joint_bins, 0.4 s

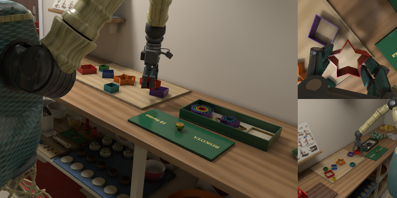R joints 153 23 9 120 -39 -41 101, 627 -274 95, 1 1 -100, -95 -30 -1, 77. Torso joints 566. Base. Camera -545 -835 533, 84 40 -37, 46 -88 9

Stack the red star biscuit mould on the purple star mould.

141 148 98 122 124 121 120 167 128 128 128 128
